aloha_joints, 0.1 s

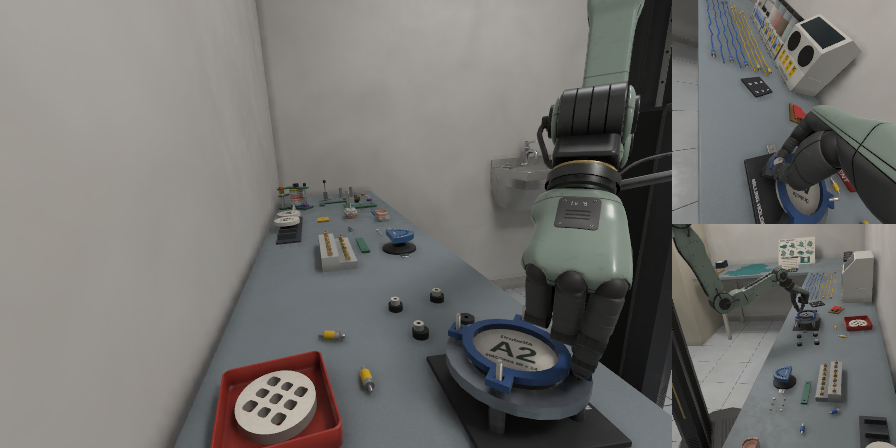R joints -21 8 97 0 -68 0, 590 221 89, 0 0 -100, 93 36 0, 1, tips 20 42 149, 22 71 150, 8 54 76, -13 51 67. Torso joints 749. Camera 929 355 317, -44 -86 -25, -88 48 -8
[-0.374, 0.139, 1.696, -0.001, -1.191, 0.001, 0.01, 0.020, 0.042, 0.149, 0.022, 0.071, 0.150, 0.008, 0.054, 0.076, -0.013, 0.051, 0.067, 0.749]

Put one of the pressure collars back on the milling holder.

[-0.374, 0.139, 1.695, -0.001, -1.190, 0.001, 0.00, 0.020, 0.041, 0.149, 0.022, 0.070, 0.150, 0.008, 0.053, 0.076, -0.013, 0.051, 0.068, 0.749]
